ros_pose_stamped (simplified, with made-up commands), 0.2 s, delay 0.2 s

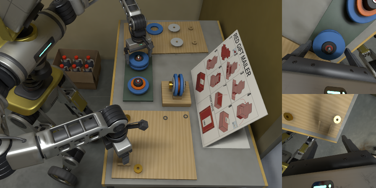R 481 -198 142, 0 0 -100, 76 -65 0, 81. L 359 307 69, 0 0 -100, -71 -71 0, 109. Base. Camera 665 -483 909, -21 56 -80, 94 35 0
right_pose: {position: {x: 0.4813, y: -0.1980, z: 0.1416}, orientation: {x: 0.907, y: 0.420, z: 0.000, w: 0.000}}
right_gripper: {position: 0.0810}
left_pose: {position: {x: 0.3587, y: 0.3067, z: 0.0687}, orientation: {x: -0.924, y: 0.381, z: 0.000, w: 0.000}}
left_gripper: {position: 0.1090}
base: {forward: 0.0000, left: 0.0000, turn_left: 0.000}

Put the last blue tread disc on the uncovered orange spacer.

right_pose: {position: {x: 0.4813, y: -0.1980, z: 0.1417}, orientation: {x: 0.907, y: 0.420, z: 0.000, w: 0.000}}
left_pose: {position: {x: 0.3582, y: 0.3066, z: 0.0738}, orientation: {x: -0.925, y: 0.381, z: 0.001, w: 0.000}}
left_gripper: {position: 0.1100}
